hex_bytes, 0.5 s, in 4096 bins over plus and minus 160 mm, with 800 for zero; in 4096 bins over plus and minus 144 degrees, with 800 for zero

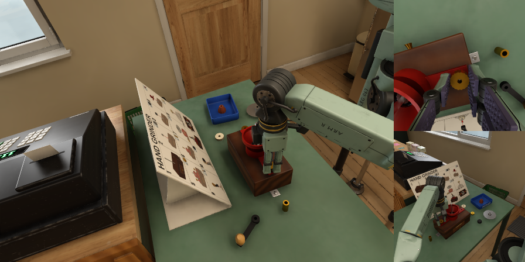R 106 563 424, 0 100 0, -1 0 -100, 25. Base. Camera 672, -12 69 72, 98 17 0

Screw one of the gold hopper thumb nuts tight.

800800800800800888FFF800800800
